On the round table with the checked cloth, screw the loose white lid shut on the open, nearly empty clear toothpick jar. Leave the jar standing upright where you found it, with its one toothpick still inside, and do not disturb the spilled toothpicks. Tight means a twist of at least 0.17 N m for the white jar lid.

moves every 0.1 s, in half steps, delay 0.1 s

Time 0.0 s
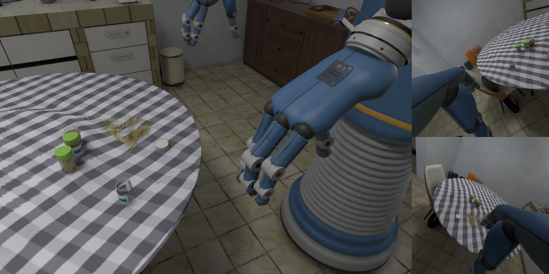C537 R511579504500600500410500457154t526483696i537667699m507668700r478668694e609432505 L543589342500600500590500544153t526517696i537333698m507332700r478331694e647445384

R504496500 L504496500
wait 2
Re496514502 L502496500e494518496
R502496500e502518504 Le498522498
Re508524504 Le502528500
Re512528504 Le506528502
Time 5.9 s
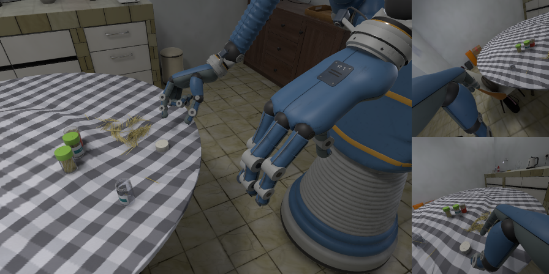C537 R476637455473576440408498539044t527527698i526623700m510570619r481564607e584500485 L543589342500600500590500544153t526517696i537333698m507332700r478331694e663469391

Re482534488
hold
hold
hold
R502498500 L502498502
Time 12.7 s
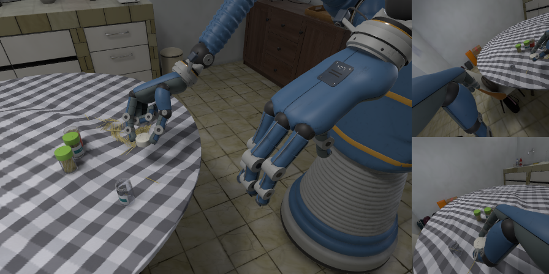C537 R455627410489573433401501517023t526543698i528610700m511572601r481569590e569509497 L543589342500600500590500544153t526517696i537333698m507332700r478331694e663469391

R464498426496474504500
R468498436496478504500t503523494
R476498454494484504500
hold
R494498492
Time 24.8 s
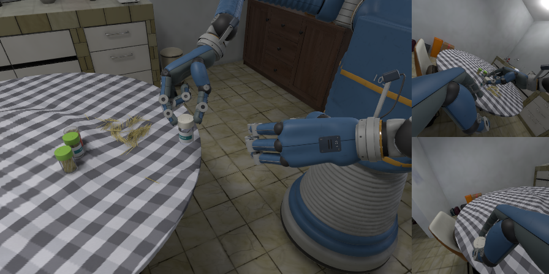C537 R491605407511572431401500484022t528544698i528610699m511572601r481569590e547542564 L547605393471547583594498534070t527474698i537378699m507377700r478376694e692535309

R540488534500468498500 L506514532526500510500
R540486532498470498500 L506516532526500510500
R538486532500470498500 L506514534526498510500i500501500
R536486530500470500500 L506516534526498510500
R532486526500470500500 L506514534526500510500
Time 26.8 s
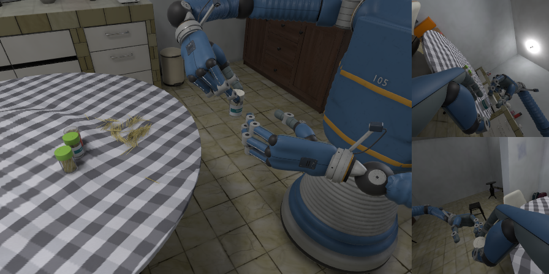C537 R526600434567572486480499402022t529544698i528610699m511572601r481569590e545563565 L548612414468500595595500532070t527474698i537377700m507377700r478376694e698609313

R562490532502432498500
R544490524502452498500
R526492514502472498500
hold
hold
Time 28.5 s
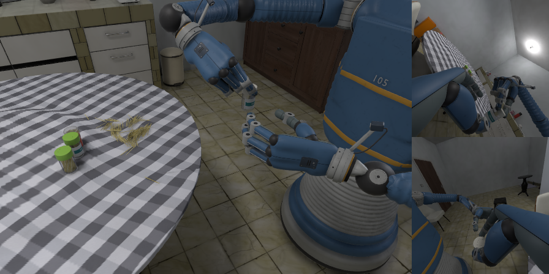C537 R537599442569571514521499402022t529544698i528610699m511572601r481569590e543562548 L549611413468500595595500532070t527474698i537377700m507377700r478376694e697609313

L468500604t500497500m500502500
L472498596t500496500i500503500m500501500
L476498586t499500500i500500499
L480498570i500499500
L484496556t500501500i500499500
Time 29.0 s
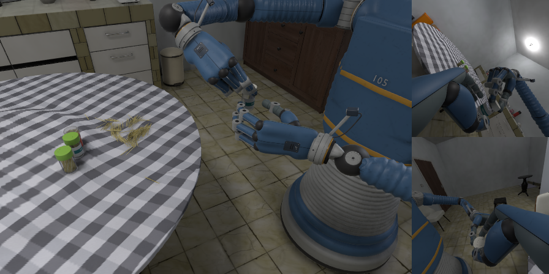C537 R537599442569571514521499402022t529544698i528610699m511572601r481569590e543562548 L542612432469500595595500531062t527469698i537382700m507380699r478379694e686619321

L490496536
hold
R502496500
Lt500495500i500504500m500504500r500504500
Lt500487500i500512500m500512500r500512500
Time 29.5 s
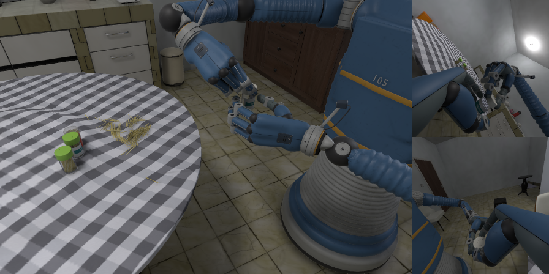C537 R537599442569571514521499402022t529544698i528610699m511572601r481569590e543562548 L540612439468500595595500532064t526470698i537380700m507380699r478379694e681623325

Li500512500m500512500r500512500
Lt500488500i500512500m500512500r500512500
Lt500489500i500508500m500512500r500512500
Lt500497498i500502499m500500499r500504500
Rt500523494 Lt501488496i500506498m500500498
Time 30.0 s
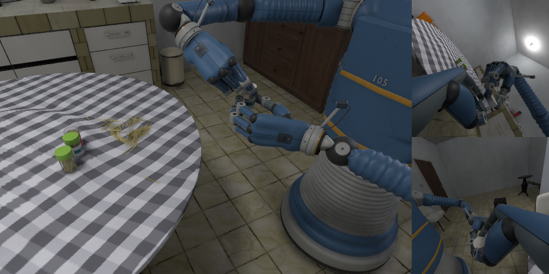C537 R537599442569571514521499402022t530543698i528610699m511572601r481569590e543562548 L540612439468500595595500532038t527458699i537393701m507394700r478396694e681623325

Lt501479493i500511496m500502497
Lt502478494i500513497m500505498
Lt502479494i500515496m500508498r500502500
Lt502480495
hold
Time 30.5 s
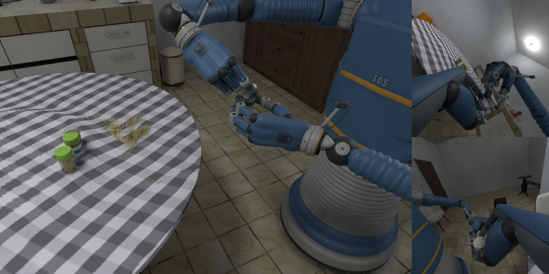C537 R537598442569571514521499402022t529544698i528610699m511572601r481569590e543562548 L540612440468500595595500532037t526455697i537392700m507392699r478397694e681624325

hold
hold
hold
hold
L504496498
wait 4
Re500494484
Re500476484
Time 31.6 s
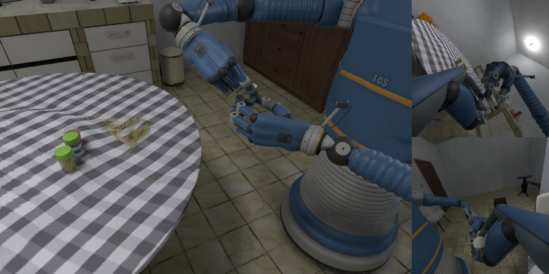C537 R537598442569571514521499402022t529544698i528610699m511572601r481569590e543562548 L540612439468500595595500532036t526455697i537392700m507393699r478398694e681623325

Re500460482
Re502456484
Re502450480
Re504454482
R502498502500500502500e506448480
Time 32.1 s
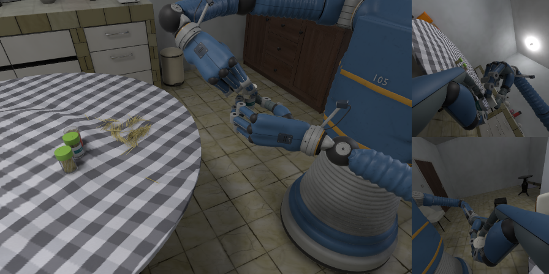C537 R537599442569571514521499402022t529544698i528610699m511572601r481569590e543555548 L540612439468500595595500532036t526455697i537392700m507393699r478398694e681623325

Re506450476
Re506452472
Re508452472
Re508454468
Re508454464
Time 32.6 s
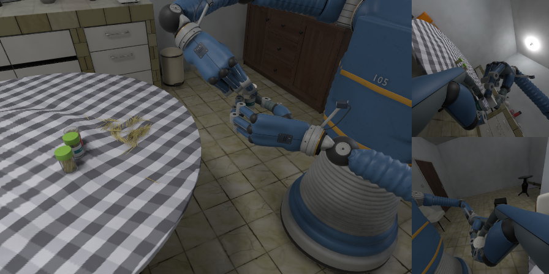C537 R537599442569571514521499402022t529544698i528610699m511572601r481569590e545544547 L540612439468500595595500532036t526455697i537392700m507393699r478398694e681623325

Re510456464
Re510458460
R502496502500508502500e512456482
R502496506502524502500e514454526 L504498500500496500500e502516510
R502496512502546502500 L506496502500492500500e508532518
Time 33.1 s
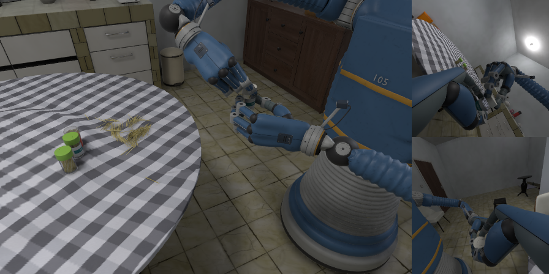C537 R537599442569571513520499402022t529544698i528610699m511572601r481569590e547533544 L540612439468500595595500532036t526455697i537392700m507393699r478398694e681623325

R504498518500568502500 L506496504500488500500e514550530
R504496522498584502500 L506496504500486500500
R506496524498592502500 L506496504500484502500
R510496522498594502500 L506496504500484502500
R512496518498592502500 L508496502502484502500
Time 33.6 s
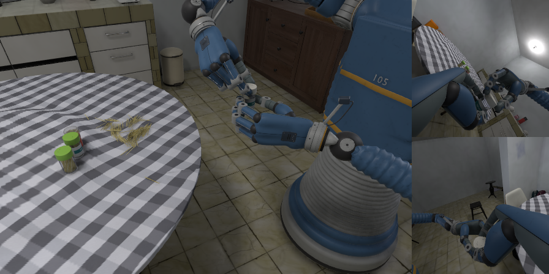C537 R537599443568571485478500402022t528544698i528610699m511572601r481569590e554522569 L540612440462501592592500538036t526455697i537392700m507393700r478398694e685631330

R516496514498590502500 L508496500502484502500t503480495i499515496m501508497
R516496512498588502500 L508496500502484502500
R520496512500588502500 L506496502502482502500
R520494510500588502500 L506496504502482502500
R520496508502588502500 L506496504502482502500e514562564
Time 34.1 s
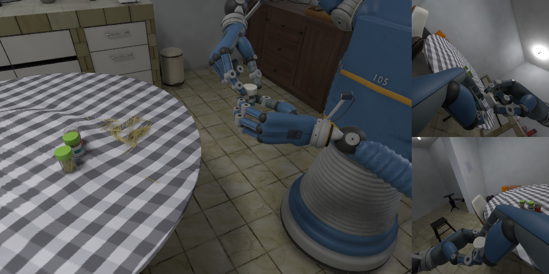C537 R538599443546571446424499434022t529544698i528610699m511572601r481569590e571507591 L540612439451501587587500549036t526455697i537392700m507393699r478398694e689642338

R520496506502588502500e570364392 L506496502502482500500
R520498506504588500500e562372354 L506498502502482500500
R520500504504588500500e544396338 L506500504502484500500
R520500500506586500500e520428334 L506500504502484500500
R520502496506586500500e494464332 L506502502502484500500
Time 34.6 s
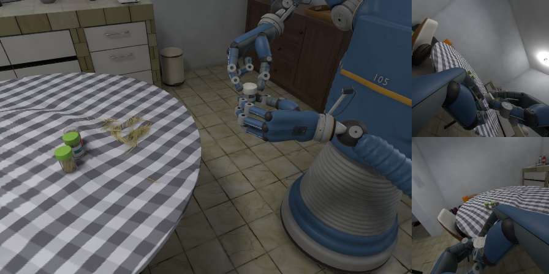C537 R539598443505569428400499492022t529544698i527610699m511572601r481569590e585482575 L541612440442501581581501558036t526455697i537393700m508393699r478398694e691652349

R520502494506586500500e480488326 L506502502502482500500
R522502492504586500500e493494310 L508502502502482500500
R522502488502584500500e511496300 L508500502502482500500
R522502486502584500500e527500296 L508500500502484500500
R520500482502586500500 L508500498502484500500e506524546
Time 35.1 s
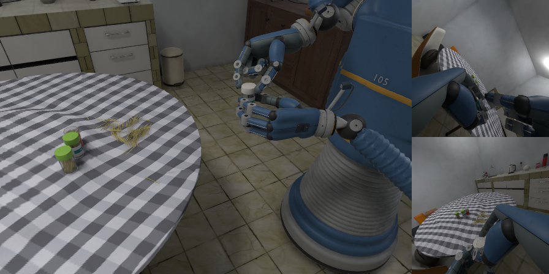C537 R540599444460571442417500556022t530543698i527610699m511572601r481569590e586476540 L541612441432501573573501568036t527455697i537393700m508393699r478398694e693660361

R518500480502588500500 L506498500502484500500e502518538
R518502478502590500500 L506500500500482500500e500516534
R516502476502590500500 L506500500500482500500
R514502476500588500500 L506500500500482500500
R512502478500582500500 L506500500502486500500
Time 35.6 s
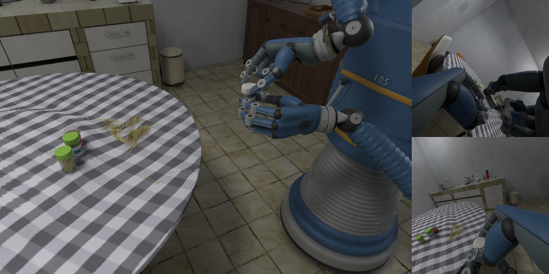C537 R540599443434571476466499594023t530543698i528609699m511572601r481569590e592480505 L541612440424500565565501576036t527456698i537393700m508393699r478398694e694665370

R510502480500574500500 L504500500502488500500
R506504482500566500500
R504502484498560502500 L502500500500496500500
R502504486498552502500
R502502488498546502500
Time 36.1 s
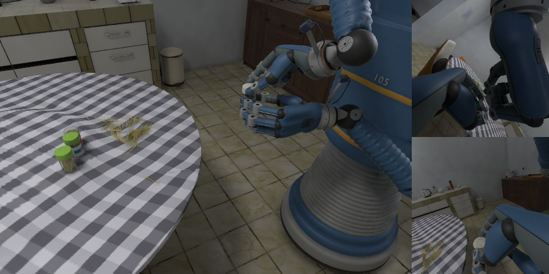C537 R541599441431571512516499599023t529543698i528610699m511572601r481569590e593493484 L541612440420500560560500580036t526456698i537394700m508393699r478398694e694668377

R502502490498542500500
R500502490498538500500
R500504492498536500500 Lt504479495
R500504492500532500500
R500502494500530500500
